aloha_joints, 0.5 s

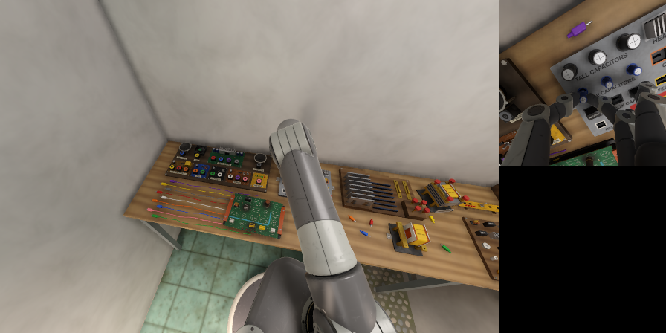R joints -43 68 -28 74 19 56 96, 651 274 52, -1 -4 -100, -25 -97 4, 9, tips 0 -16 175, 30 105 172, 0 16 177, -30 95 177. Torso joints 869. Base. Head 26 53. Camera 6 189 930, 53 26 -80, 44 -90 0
[-0.744, 1.179, -0.496, 1.292, 0.331, 0.981, 1.668, 0.06, 0.000, -0.016, 0.175, 0.030, 0.105, 0.172, 0.000, 0.016, 0.177, -0.030, 0.095, 0.177, 0.869, 0.000, 0.000, 0.000, 0.457, 0.934]

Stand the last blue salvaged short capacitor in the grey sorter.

[-0.746, 1.203, -0.495, 1.278, 0.336, 0.970, 1.679, 0.00, 0.000, 0.009, 0.162, 0.030, 0.108, 0.170, 0.000, -0.023, 0.154, -0.030, 0.095, 0.177, 0.869, 0.000, 0.000, 0.000, 0.454, 0.934]
